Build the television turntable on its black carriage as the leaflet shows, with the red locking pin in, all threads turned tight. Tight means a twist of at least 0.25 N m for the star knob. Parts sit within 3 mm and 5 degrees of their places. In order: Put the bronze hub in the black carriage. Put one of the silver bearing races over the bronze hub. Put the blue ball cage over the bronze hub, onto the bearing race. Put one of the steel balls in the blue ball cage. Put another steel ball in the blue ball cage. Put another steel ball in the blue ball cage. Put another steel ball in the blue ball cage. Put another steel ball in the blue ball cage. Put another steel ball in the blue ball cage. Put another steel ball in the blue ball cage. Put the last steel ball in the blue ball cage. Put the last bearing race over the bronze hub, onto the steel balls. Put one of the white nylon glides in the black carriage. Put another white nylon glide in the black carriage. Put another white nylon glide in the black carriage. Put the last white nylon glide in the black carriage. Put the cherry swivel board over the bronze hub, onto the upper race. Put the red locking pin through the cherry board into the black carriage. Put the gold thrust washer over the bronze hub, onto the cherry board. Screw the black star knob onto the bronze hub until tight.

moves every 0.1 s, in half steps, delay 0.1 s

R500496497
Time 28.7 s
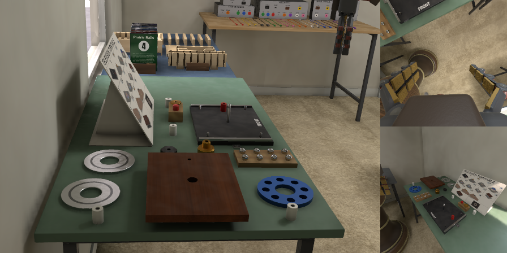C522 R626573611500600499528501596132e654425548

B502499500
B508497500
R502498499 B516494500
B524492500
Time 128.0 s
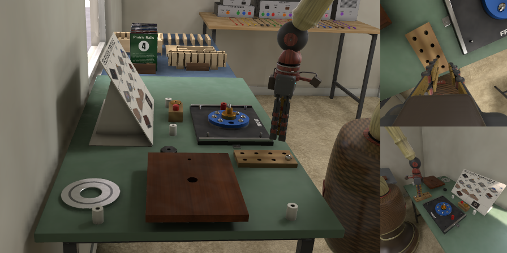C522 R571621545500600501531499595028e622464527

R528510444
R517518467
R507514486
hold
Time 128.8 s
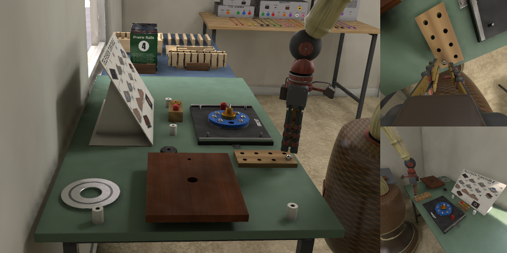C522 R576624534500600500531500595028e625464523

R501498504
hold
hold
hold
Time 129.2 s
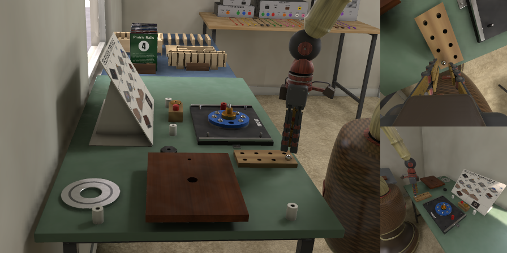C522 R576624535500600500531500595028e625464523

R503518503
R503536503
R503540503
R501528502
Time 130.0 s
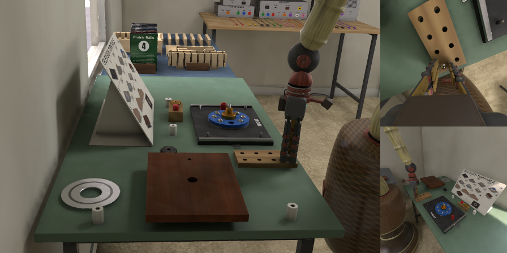C522 R576632535500600500531500595028e617468525

hold
R501498502500500500500
hold
hold
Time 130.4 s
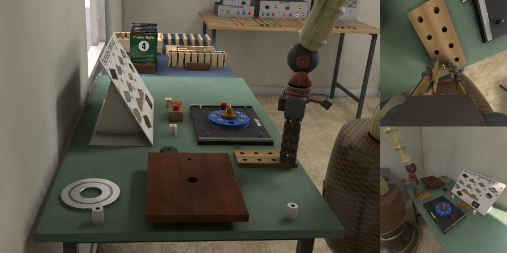C522 R576632535500600500532500595024e616468525

hold
hold
hold
hold
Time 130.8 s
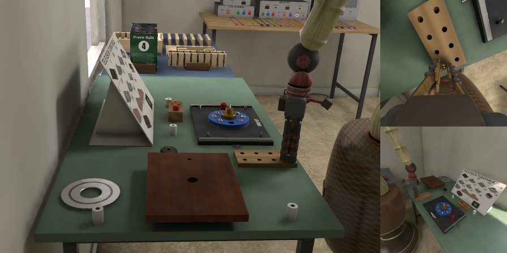C522 R576632535500600500532500595017e616468525

hold
R498476504
R494458511
R484456530500508500500
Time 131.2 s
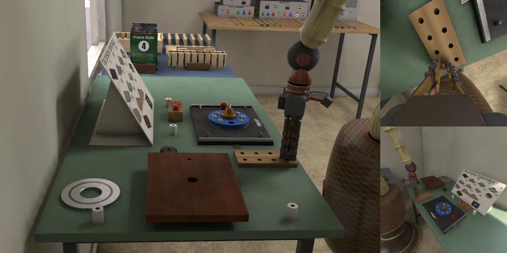C522 R575630535500600500532500595016e618467525

R472470550500514500500
R454480572500520500500
R444488585502524499500
R442490592503526500500
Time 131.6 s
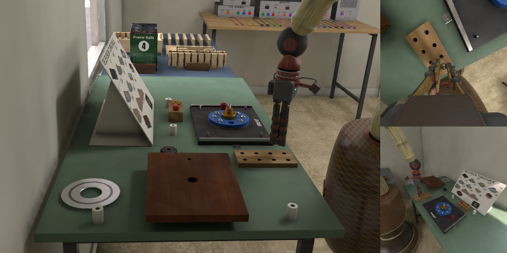C522 R568624547500600499542501591016e619465528

R444490594503524500500
R445488592501524502500
R442488592501526502500
R442488592503526500500
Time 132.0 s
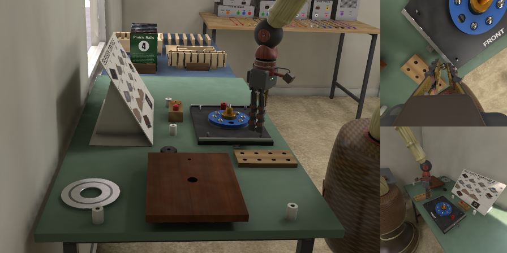C522 R556622566500600499558501582016e610468536

R441490591503524500500
R444490585503522500500
R452494576501520502500
R468504552503514503500
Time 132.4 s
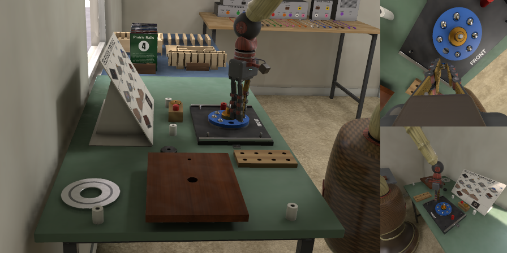C522 R543621584501600500571500570016e602473546

R482514528503510503500
R495512510
hold
hold
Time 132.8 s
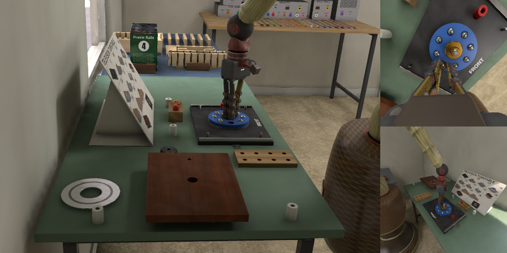C522 R540623591500600500575500566016e597476551

hold
hold
R500498497
hold
hold
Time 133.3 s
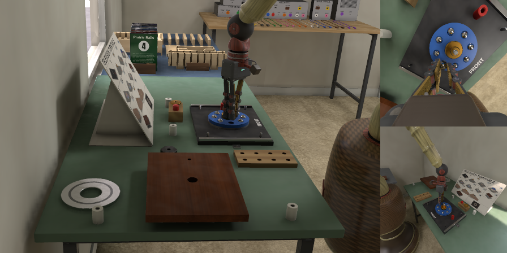C522 R540623590500600501575500566016e597476551

R503496497
Re487500506
R502496499
R500502500
R503512500
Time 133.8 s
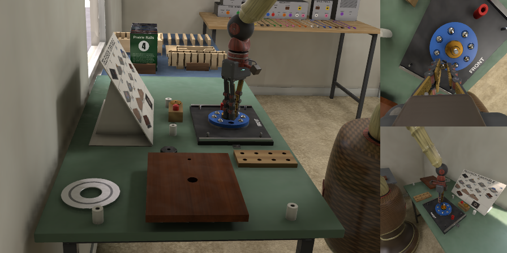C522 R540623590500600501575500566016e597476551

R504520502
R503518500
R502510499500500500510
R502502499500500500506
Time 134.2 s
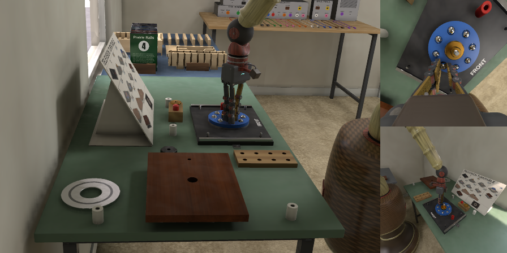C522 R540627590500600500575500566016e595478552

hold
hold
hold
hold
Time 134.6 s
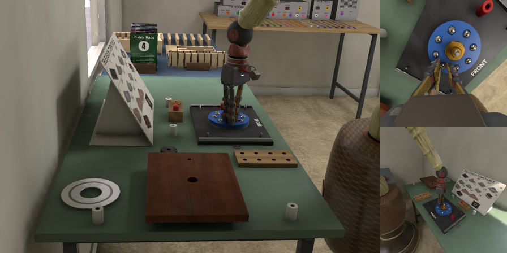C522 R540628590500600500575500566021e595478552

hold
hold
R499474496
R492452488500500500531
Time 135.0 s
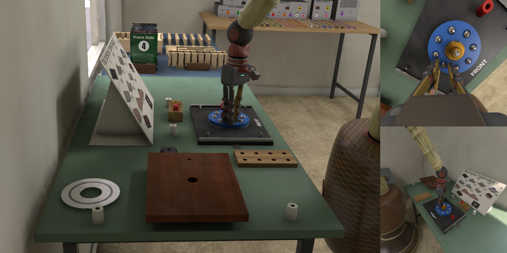C522 R540628590500600500575500566023e595478552

R477446470500496500500
R461460449500492500500
R443480428502490499500
R430494415502490499500
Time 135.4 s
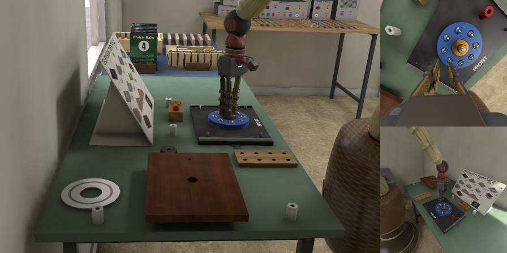C522 R535619585500600501573500568023e597474547

R427500410500490500500
R427500410498490501500
R427498410498490501500
R427498410498488501500
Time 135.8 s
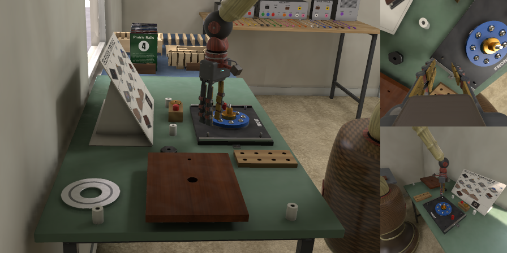C522 R520619567501600502568498573049e589476539

R427498410498488501500
R427500410498490501500
R427500410498490501500
R426500411498490501500
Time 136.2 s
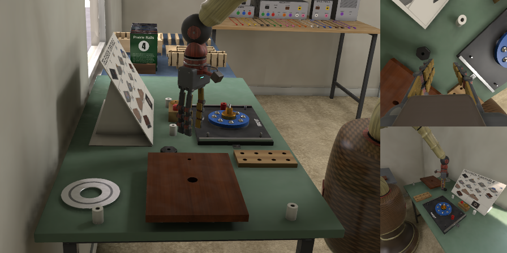C522 R504619548501600502562498578054e580480531

R427498412498488501500
R427498412498488501500
R427498412498490501500
R428500411498490501500
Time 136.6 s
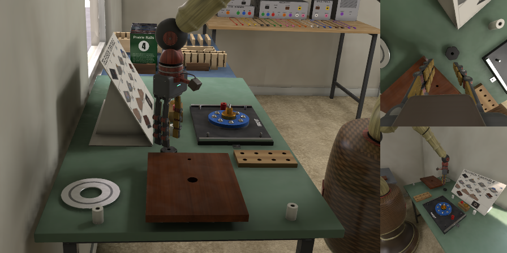C522 R488619529501600503555497583054e571486523

R427500412498488501500
R428498411500488500500
R428498411500490500500
R430498413498490501500
